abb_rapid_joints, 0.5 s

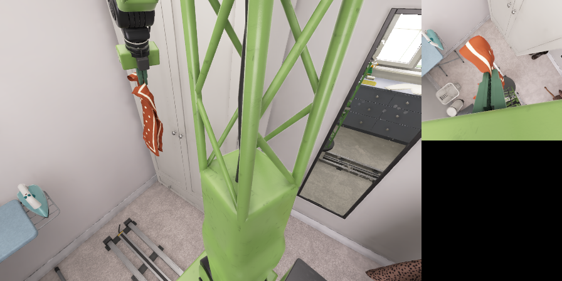R joints 14 0 116 0 43 0, 605 -135 1653, 34 -8 -94, -24 -97 0, 2. Torso joints 972. Base. Camera 1 133 1904, 55 -55 -63, -71 -71 0
MoveAbsJ [13.9,-0.2,116.5,0.2,43.4,-0.1], vmax, fine, tool0;
g_MoveTo 2.4;
Set_torso [971.7];
Set_base [0.0,0.0,0.0];

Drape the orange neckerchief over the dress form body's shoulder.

MoveAbsJ [14.0,-0.3,116.5,0.2,43.4,-0.1], vmax, fine, tool0;
g_MoveTo 0.0;
Set_base [-22.5,-4.1,-9.6];
